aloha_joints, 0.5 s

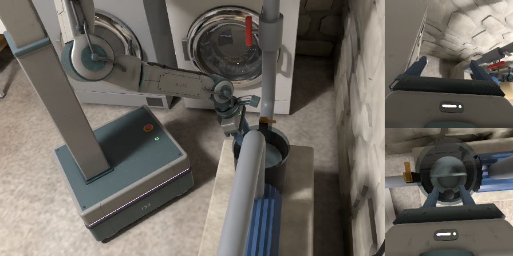R joints -19 30 74 14 -42 -131, 315 -556 622, 25 -26 -93, -71 -70 1, 53. L joints 21 -9 73 43 -66 140, 680 -1 892, 41 -74 -53, -65 -65 39, 110. Torso joints 869. Camera -128 -1151 1453, 29 64 -72, 84 -52 -13
[0.362, -0.163, 1.279, 0.757, -1.148, 2.438, 1.00, -0.333, 0.517, 1.295, 0.252, -0.728, -2.293, 0.48, 0.869]

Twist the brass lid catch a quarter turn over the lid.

[0.363, -0.162, 1.276, 0.758, -1.147, 2.437, 1.00, -0.146, 0.568, 1.311, 0.546, -1.141, -2.478, 0.30, 0.869]
